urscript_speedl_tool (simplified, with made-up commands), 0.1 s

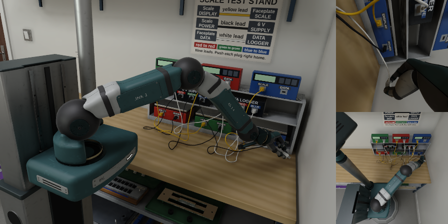R 516 517 891, 67 72 -17, 55 -33 77, 5, tips 15 32 124, 16 60 125, 7 45 64. Base. Camera 584, 2 37 93, 100 -5 0

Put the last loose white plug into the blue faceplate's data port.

speedl(in_tool([-0.051, -0.021, -0.136, -0.40, 0.60, 1.30]), a=5)
rq_move(255)
set_thumb([0.000, 0.010, -0.005])
set_index([0.000, -0.015, -0.005])
set_middle([0.000, 0.000, 0.000])
set_base([0.000, 0.000, 0.00])
